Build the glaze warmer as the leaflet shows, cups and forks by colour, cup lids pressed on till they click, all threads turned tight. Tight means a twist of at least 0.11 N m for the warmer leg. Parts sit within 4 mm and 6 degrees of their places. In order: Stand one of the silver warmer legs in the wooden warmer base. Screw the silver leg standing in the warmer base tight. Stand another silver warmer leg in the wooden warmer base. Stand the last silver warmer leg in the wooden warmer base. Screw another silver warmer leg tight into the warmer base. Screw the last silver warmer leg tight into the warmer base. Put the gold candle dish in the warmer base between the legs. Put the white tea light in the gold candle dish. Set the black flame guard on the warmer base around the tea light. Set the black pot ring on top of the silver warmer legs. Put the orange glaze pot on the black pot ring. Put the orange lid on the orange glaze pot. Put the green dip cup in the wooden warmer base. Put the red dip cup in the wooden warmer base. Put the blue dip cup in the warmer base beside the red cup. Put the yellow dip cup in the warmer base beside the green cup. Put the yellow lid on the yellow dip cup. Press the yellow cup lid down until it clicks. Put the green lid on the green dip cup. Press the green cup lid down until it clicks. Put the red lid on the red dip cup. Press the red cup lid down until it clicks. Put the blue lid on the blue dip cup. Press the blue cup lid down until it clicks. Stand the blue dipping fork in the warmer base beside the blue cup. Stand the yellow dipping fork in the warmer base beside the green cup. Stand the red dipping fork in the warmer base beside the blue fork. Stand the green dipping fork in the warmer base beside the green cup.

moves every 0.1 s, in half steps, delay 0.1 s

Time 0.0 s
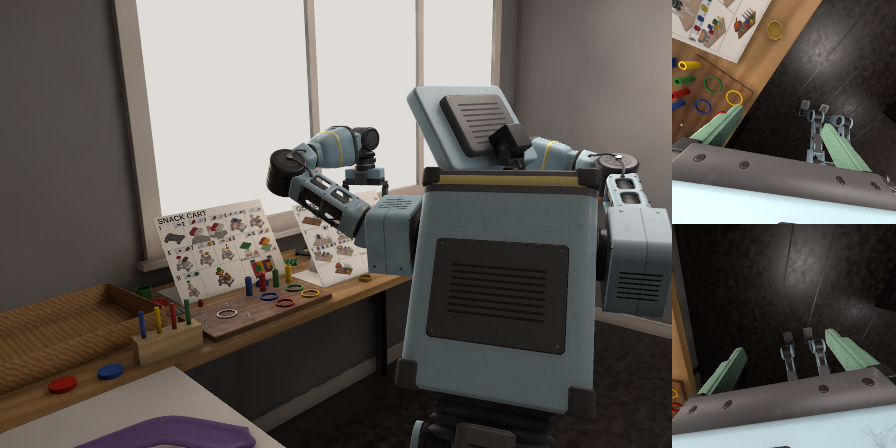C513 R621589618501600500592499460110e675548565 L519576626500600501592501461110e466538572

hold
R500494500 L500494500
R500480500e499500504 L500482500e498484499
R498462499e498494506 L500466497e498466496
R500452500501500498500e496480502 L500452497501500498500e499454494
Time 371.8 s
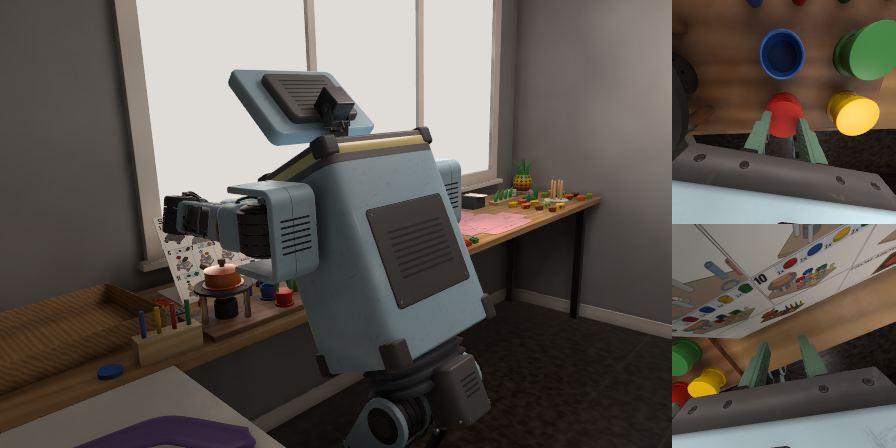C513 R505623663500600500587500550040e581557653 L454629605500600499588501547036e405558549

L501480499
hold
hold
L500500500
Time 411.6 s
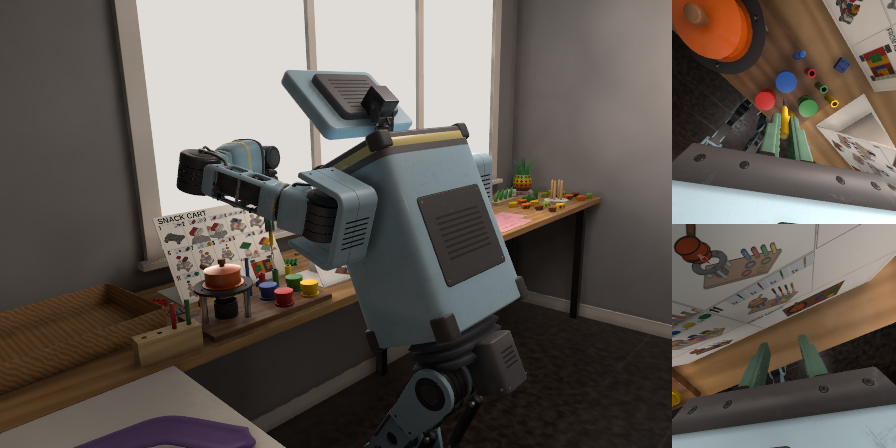C513 R532623689500600500587500550040e608557680 L446587621500600500518500598011e417532547

L522512607500474500500
L522512604500474500500
L519512596501476501500
L514508575503482500500
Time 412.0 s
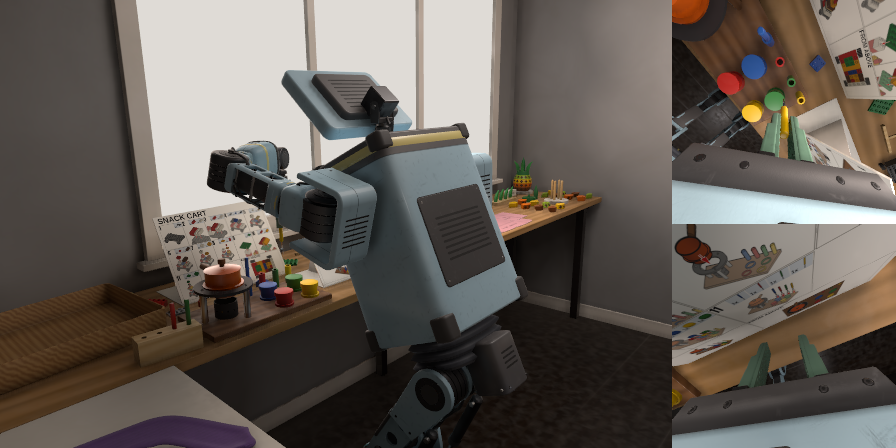C513 R532622689500600500587500550040e608557680 L451590644500600499498501600011e430535567

L510506551503488500500
L503502525501494501500
hold
hold
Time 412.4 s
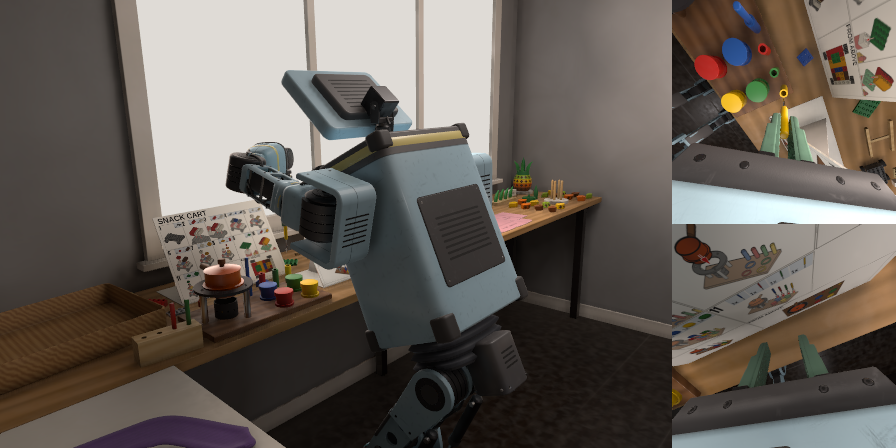C513 R532622689500600500587500550040e608557680 L453591653500600500490500600011e439538577

hold
hold
hold
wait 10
L499518499
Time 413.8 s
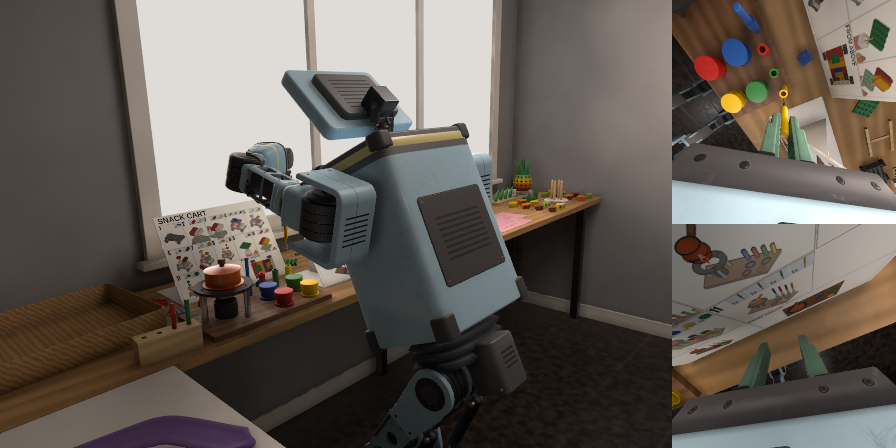C513 R532622689500600500587500550040e608557680 L453591653500600500490500600011e439538577

L499534499
L501544499499498499500e497514500
L500540500e497516500
L500530500e497516500
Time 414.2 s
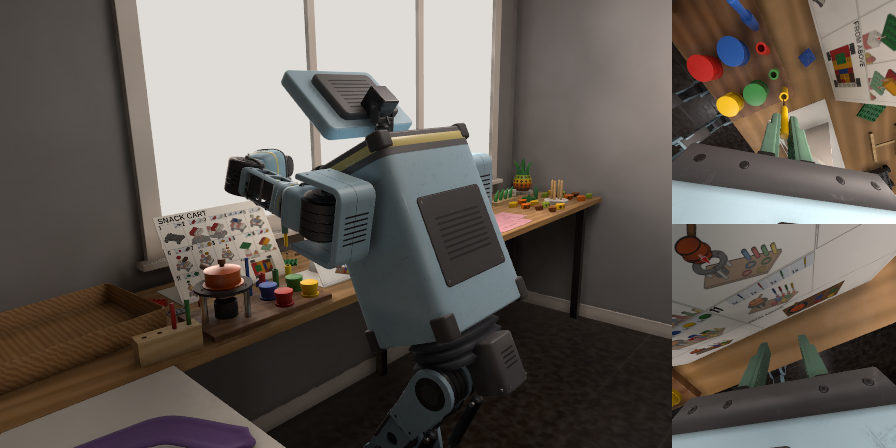C513 R532622689500600500587500550040e608557680 L453598653500600500490500599011e439540577

L500522500e497514500
L500520500e499506499
L500524500
L500530500
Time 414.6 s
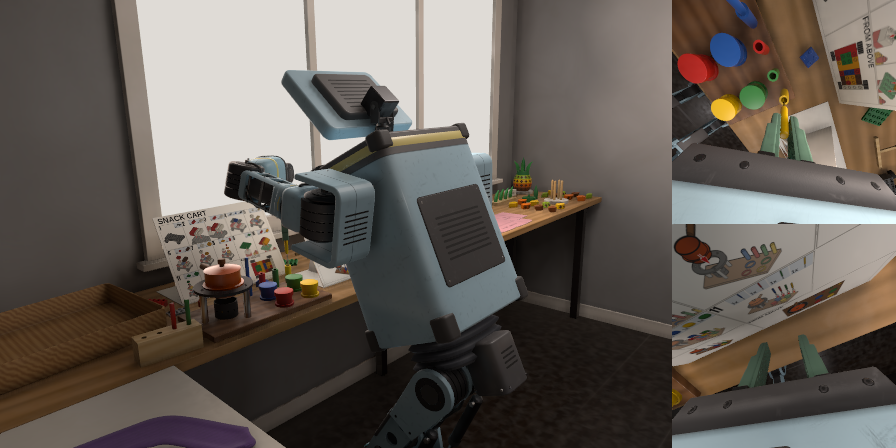C513 R532622689500600500587500550040e608557680 L453604653500600500489500599011e438543578

L500538500
L500540500
L501538501
L501538501
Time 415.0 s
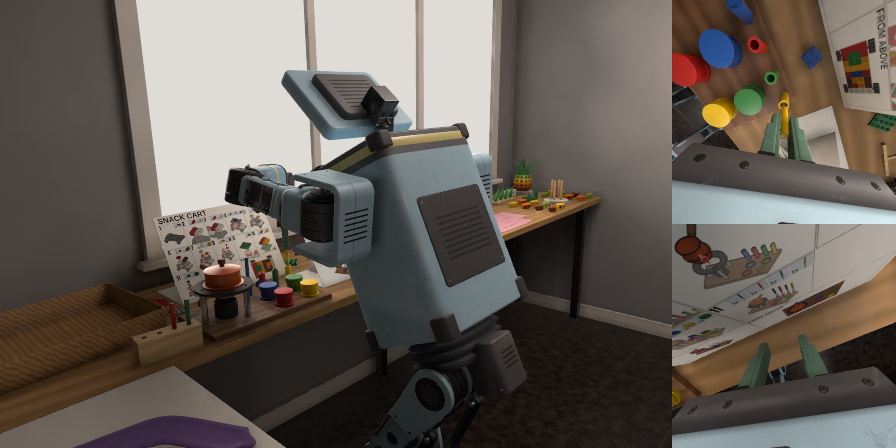C513 R532622689500600500587500550040e608557680 L453612653500600499490501599011e438547578

L500532500
L501518499
L500506500
hold
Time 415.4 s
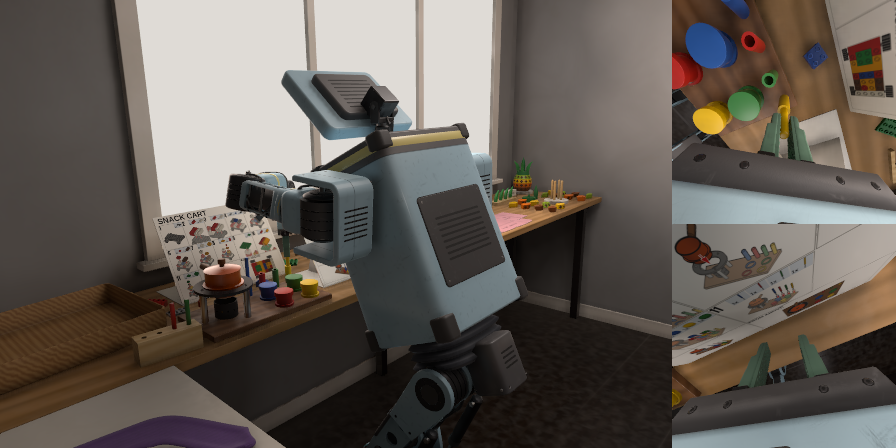C513 R532622689500600500587500550040e608557680 L453617653500600499490501599011e438551578

hold
L500500500501500499510
hold
L500500500500500500500
hold
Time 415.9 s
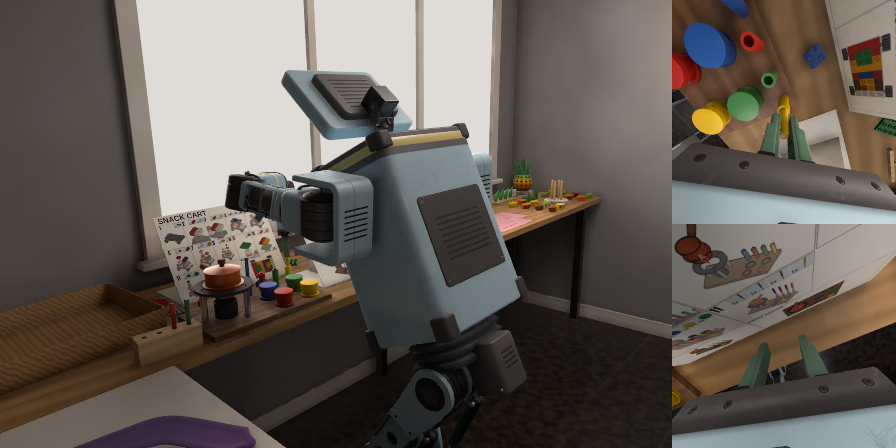C513 R532622689500600500587500550040e608557680 L453618653501600500490500599011e438551578

hold
hold
hold
hold
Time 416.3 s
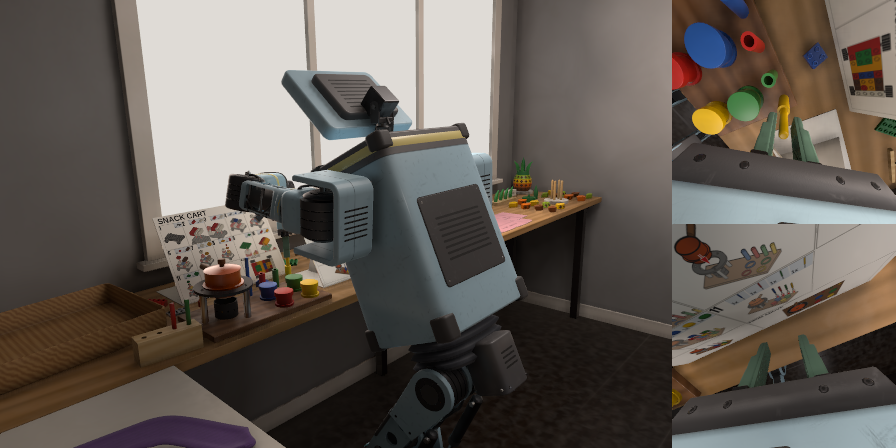C513 R532622689500600500587500550040e608557680 L453618653500600500490500599021e438551578

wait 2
L500480500
L499458499
L496434496e496460490
L490420488500502500500e491452486
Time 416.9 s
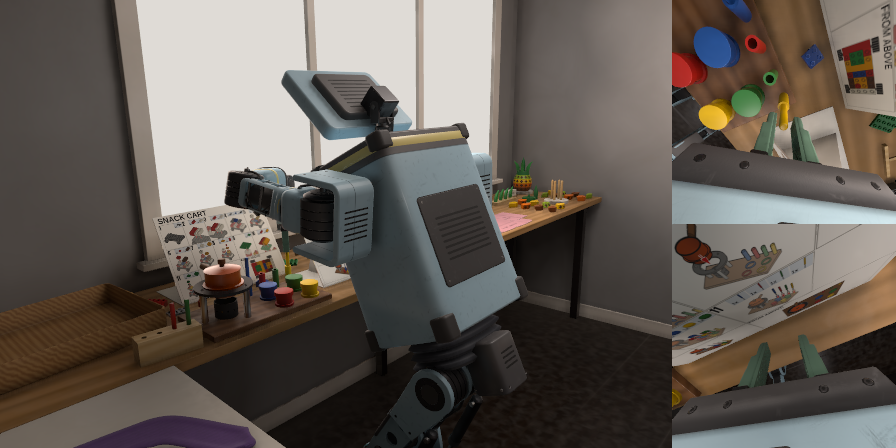C513 R532622689500600500587500550040e608557680 L453611653500600500490500599021e437549578

L472420471e474452467
L454434450500502500500
L438452435
L433470428500502500503
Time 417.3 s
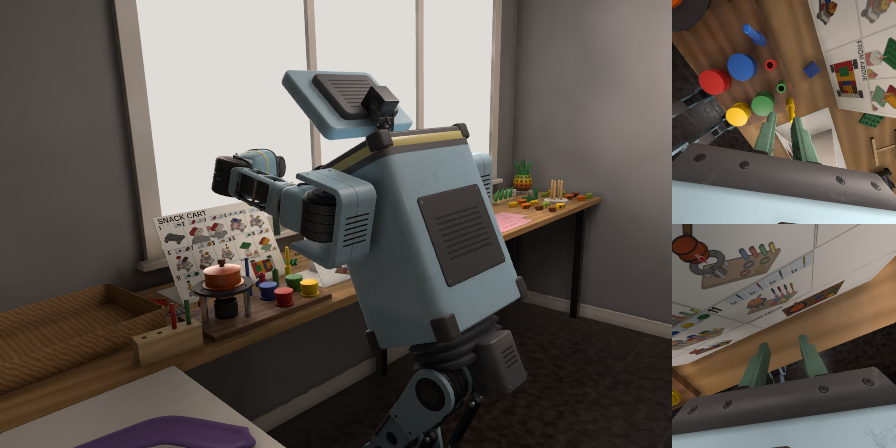C513 R532623689500600500587500550040e608557680 L445595645500600501491499600021e432539571

L430488425e447488425
L428494422497502500500e452492420
L429498424499502499500e456500419
L430502422500502500500e460504417
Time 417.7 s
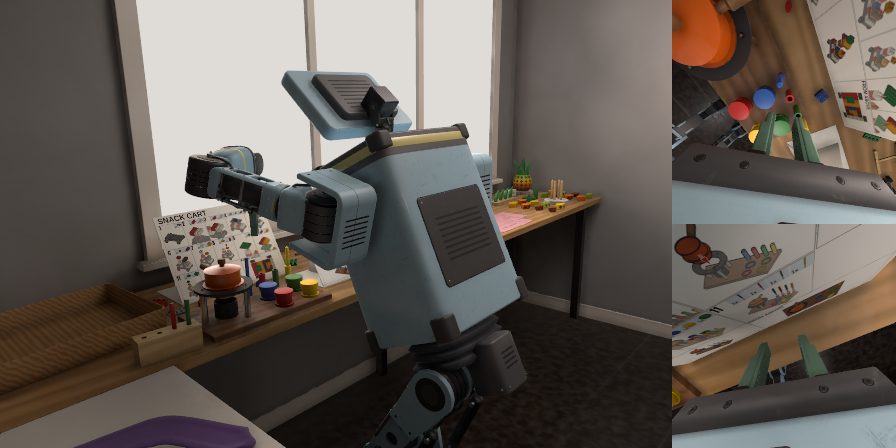C513 R532623689500600500587500550040e608557680 L430593628500600500492500600024e420536554

L433502419500502500500e466502415
L436506417e471504417
L443506415499502501500
L446508412499502501500
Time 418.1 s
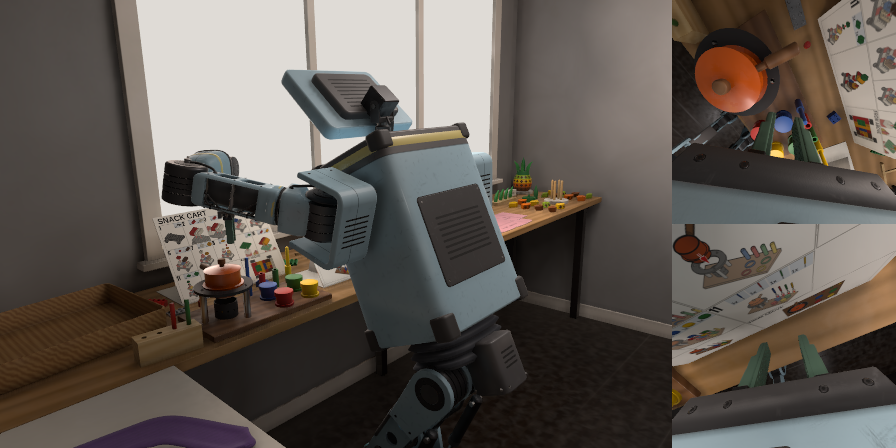C513 R532622689500600500587500550040e608557680 L415593610500600500494500600024e412537535

L450512408499502499500
L454512406
L461514405500502500500
L465518403499502501503e502514405
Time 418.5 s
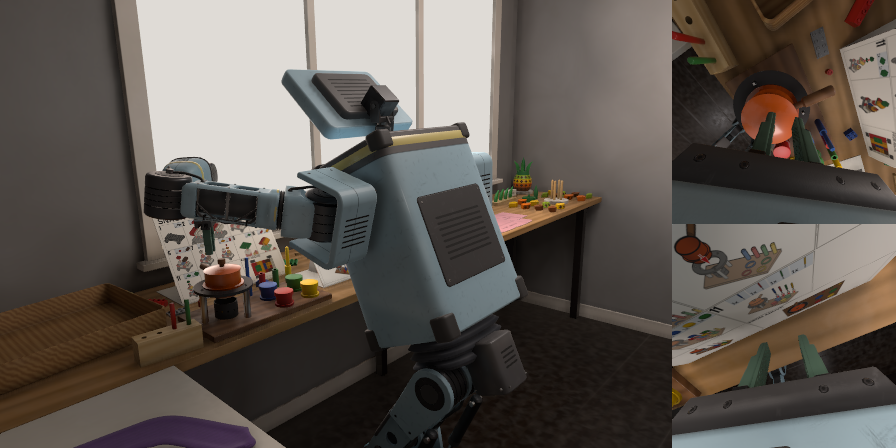C513 R532622688500600500587500550040e608556680 L405596589501600500495500600024e408540515

L469518402e509512406
L471518403500502500500e515518409
L471516403
L471520400
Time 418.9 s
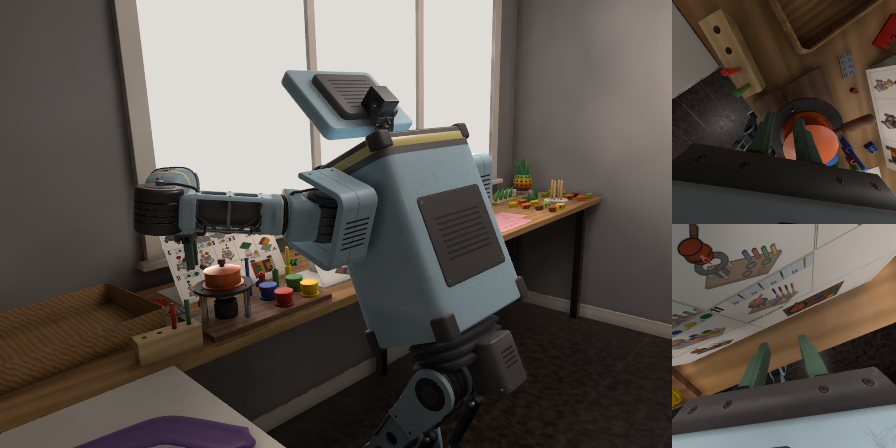C513 R532622689500600500587500550040e608557680 L398600567500600500497500600027e410544494

L472518404
L474516414500502500500
L480514434
L486510456
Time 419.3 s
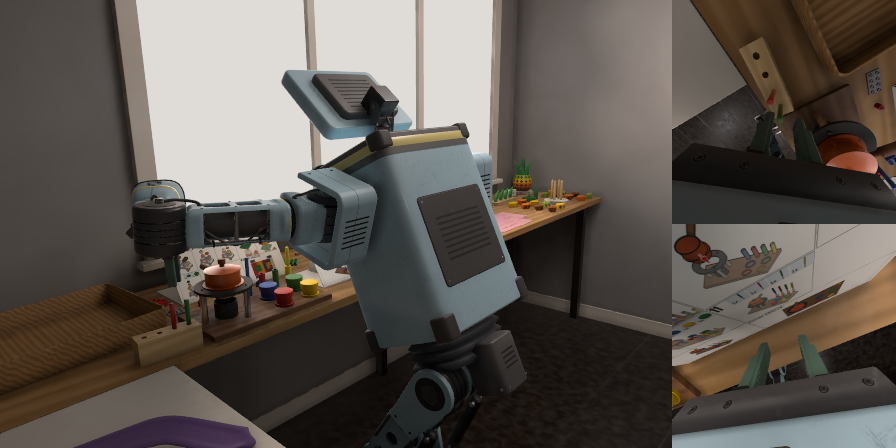C513 R532622688500600500587500550040e608557680 L393604547500600501498499600027e416550476

L494504478
hold
hold
hold
hold
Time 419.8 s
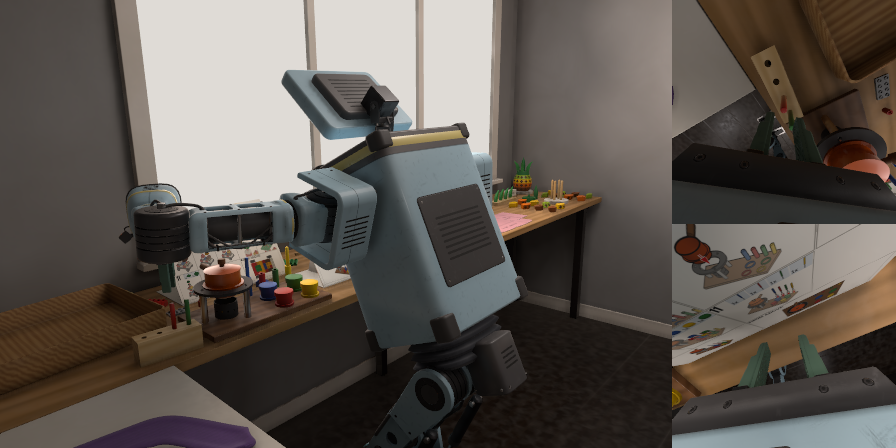C513 R532622689500600500587500550040e608557680 L392604543500600500498500600027e419551471

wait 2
L500514500
L500530500
L500546500499502501500
L500554500
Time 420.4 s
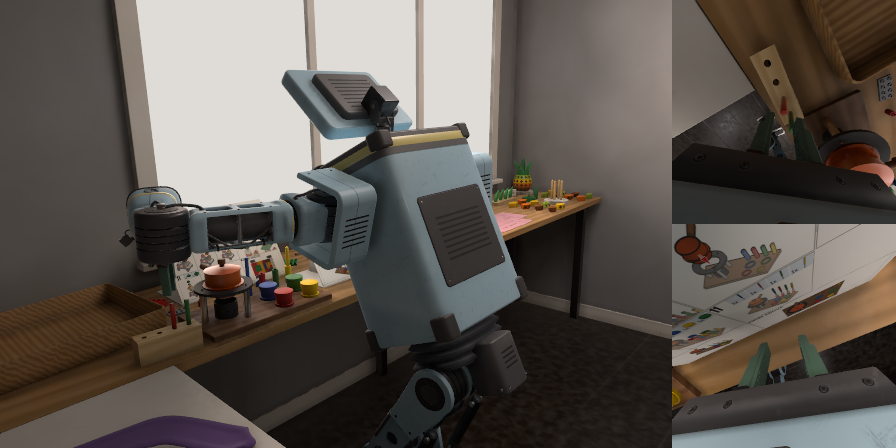C513 R532622689500600500587500550040e608557680 L392608543500600500498500600027e419552471

L500550500
L500542500
L500534500
L500524500
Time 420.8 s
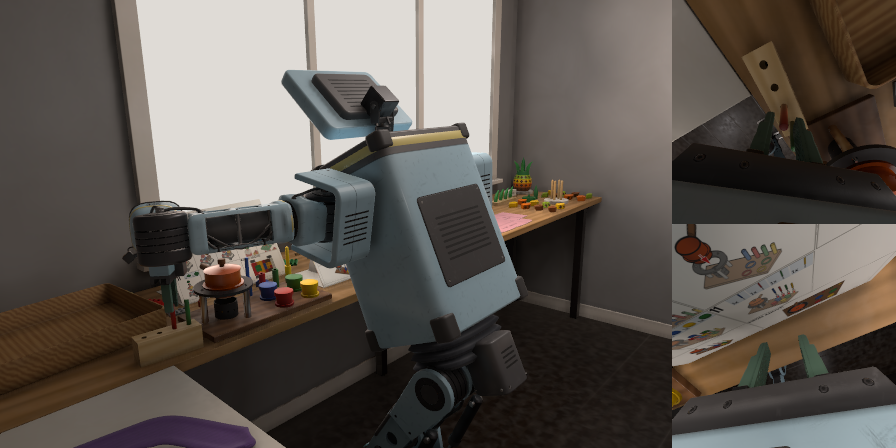C513 R532622689500600500587500550040e608557680 L392618543500600499499501600027e418554472

L500512500
hold
hold
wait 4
L500500500500500500482
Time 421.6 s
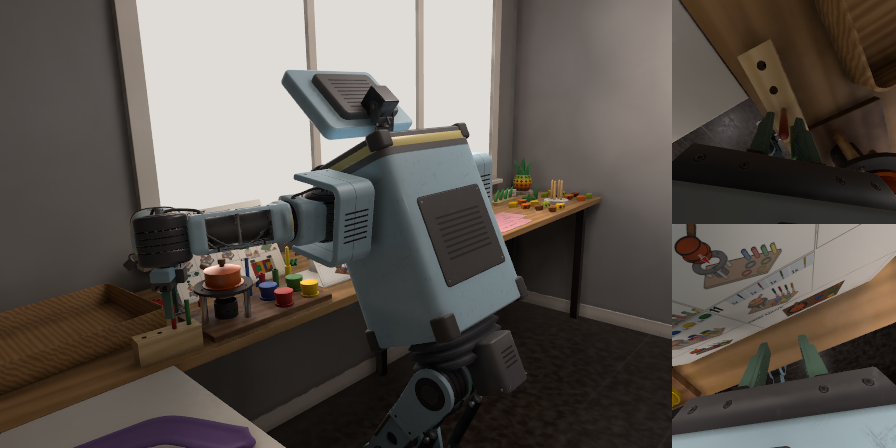C513 R532622689500600500587500550040e608557680 L392622543500600499499501600027e418554472

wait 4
L500500500500500500497
hold
hold
L500480500
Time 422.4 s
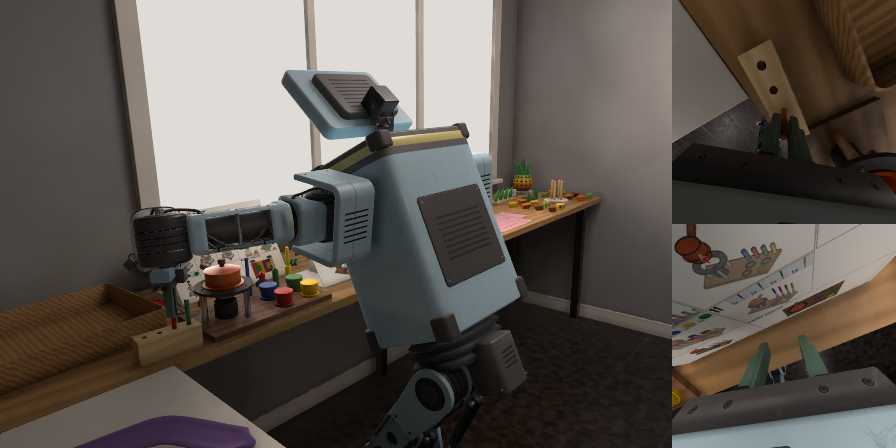C513 R532622689500600500587500550040e608557680 L391622543500600499499501600011e418554472

L500458500
L500436500
L500422500
L500408500e500480500
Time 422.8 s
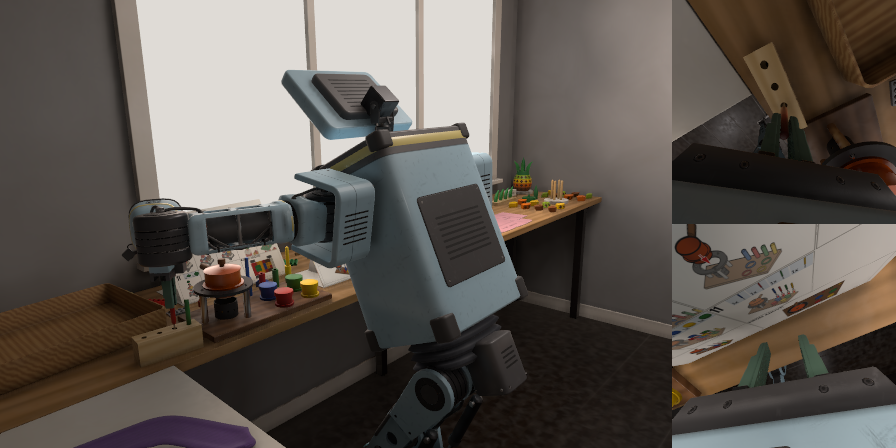C513 R532622689500600500587500550040e608557680 L391613543500600500499500600011e419553471

L503404500500498500500e497476503
L516404510e493476513
L534414522499498499500e493478521
L559444540499498499500e489476529
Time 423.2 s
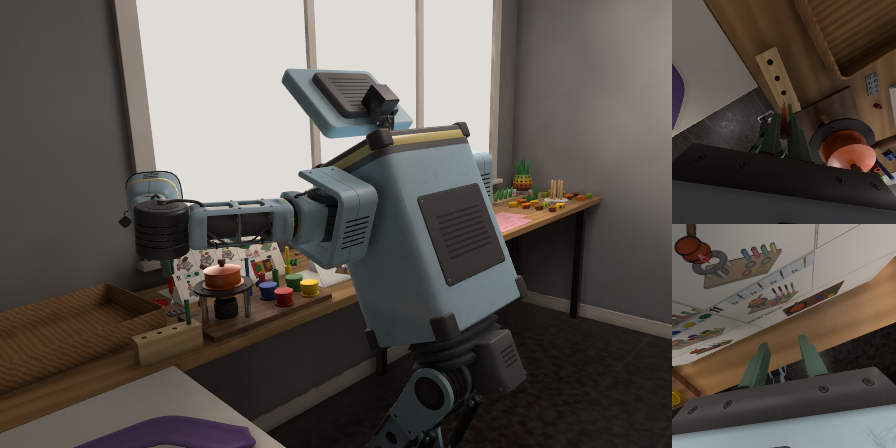C513 R532623688500600500587500550040e608556680 L393593544500600500497500600011e419549472

L578474552500498500500e485478536
L586492560500498500500e483478541
L589498560500496500500e481478549
L589502560e482474557
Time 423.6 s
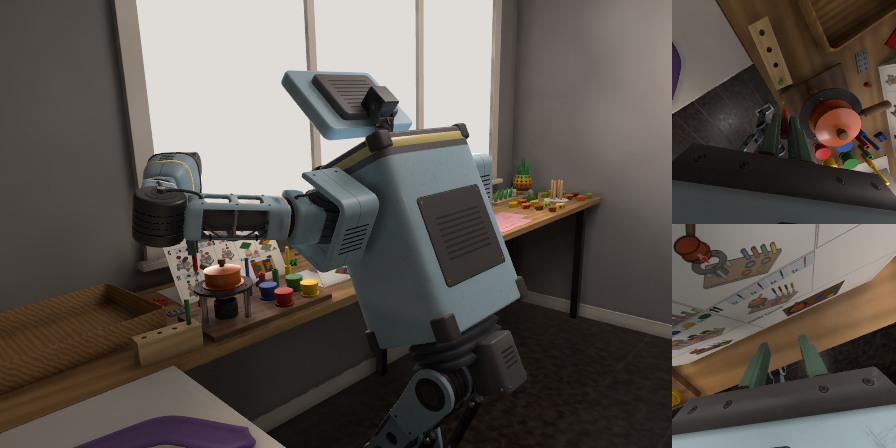C513 R532622688500600500587500550040e608557680 L408585555499600500496500600011e415544479

L589504560e482476565
L589500563501498499500e485468574
L584502566
L567504578500498497500
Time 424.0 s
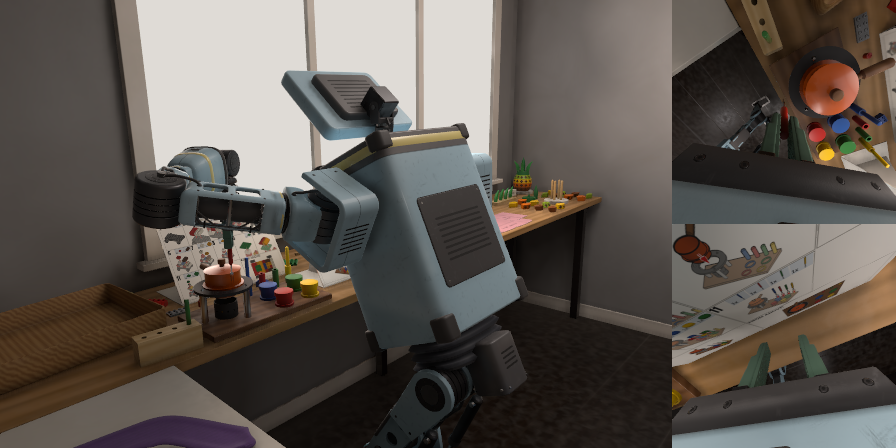C513 R532623688500600500587500550040e608557680 L428585568499600500494500600011e411538494

L546508591499498499500
L519508601500498500500
L501510606501498499500
L490512606e512496595
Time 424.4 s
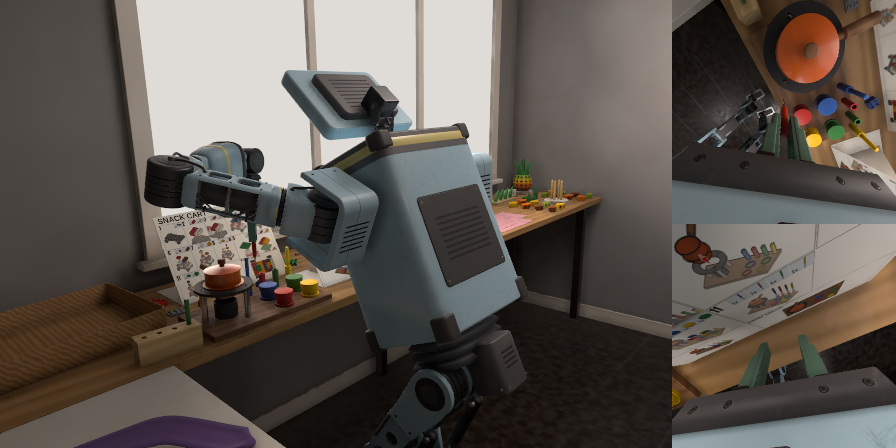C513 R532622689500600500587500550040e608557680 L438586588500600499492501600011e410533517

L488512608503498500500e518496592
L488512608e522502590
L487512606500498500500e528508593
L487512604500498500500e532510588
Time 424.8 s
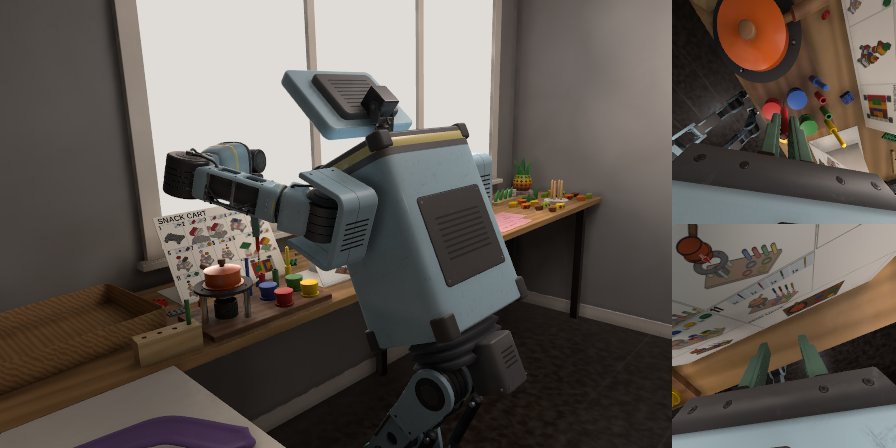C513 R532622689500600500587500550040e608557680 L437589611500600500491500600011e414533538

L488512596501498501500
L489508575
L491504550503498500500
L493502524
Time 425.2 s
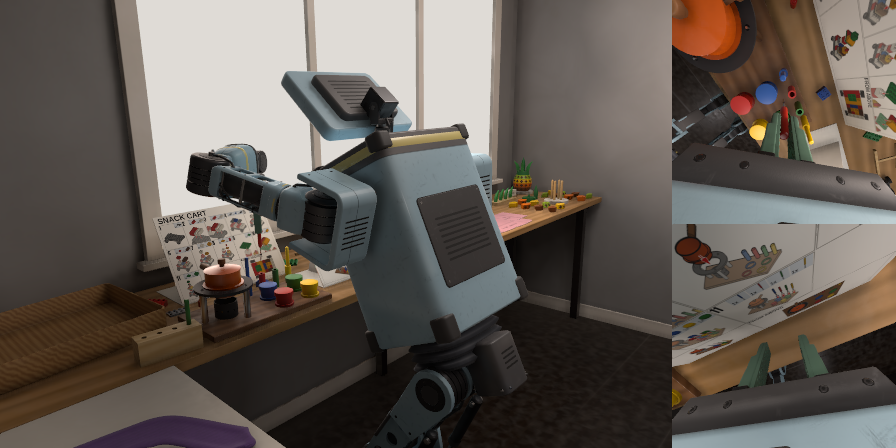C513 R532622689500600500587500550040e608557680 L435591631500600499489501599011e421535556

hold
hold
hold
hold
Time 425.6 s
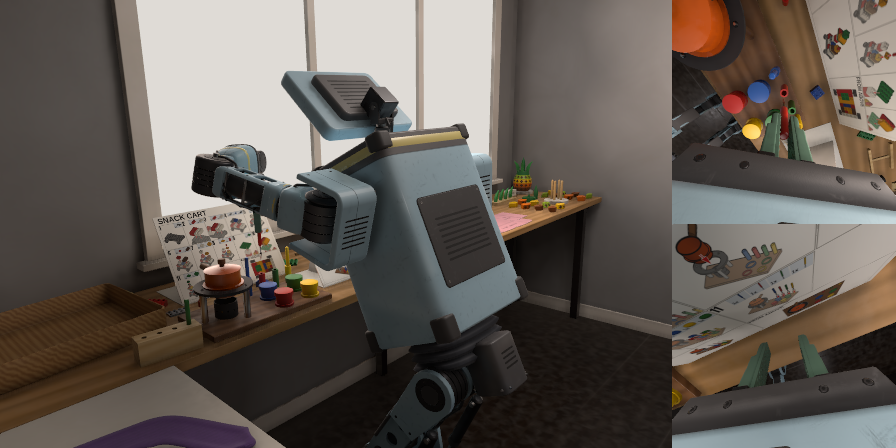C513 R532622688500600500587500550040e608557680 L434591634500600500489500599011e423536558

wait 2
L499518501
L499536501
L499544499
L499538499
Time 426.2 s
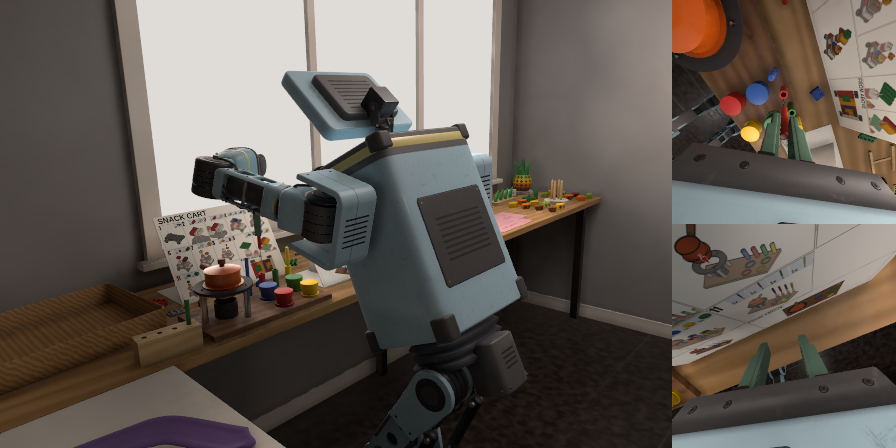C513 R532622688500600500587500550040e608557680 L434595635500600500489500599011e422538559

L500530500
L501524501
L500520500e500504500
L500522500e501500501
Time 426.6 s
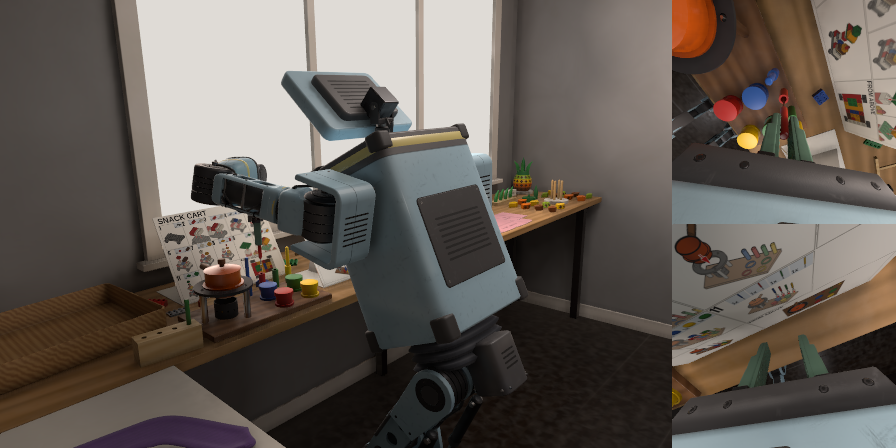C513 R532622688500600500587500550040e608557680 L433602635500600500489500599011e421542559

L500530500e500510503
L500540500
L500540500
L500540500
